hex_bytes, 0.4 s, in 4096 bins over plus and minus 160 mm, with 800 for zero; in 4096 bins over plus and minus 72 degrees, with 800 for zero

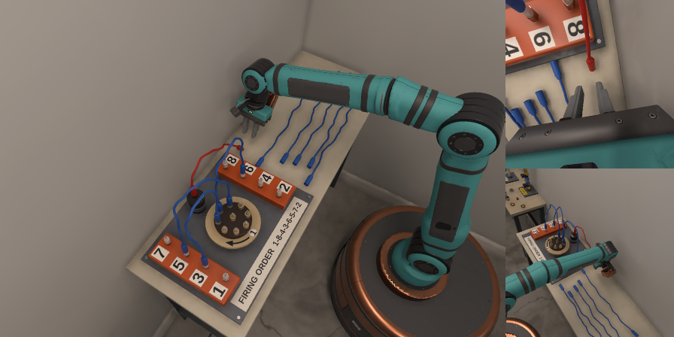R 8 937 743, -12 98 -13, -84 -3 54, 24. Camera 1014, 2 84 54, 100 -2 0

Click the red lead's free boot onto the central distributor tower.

82781C86D7FF804812C8F
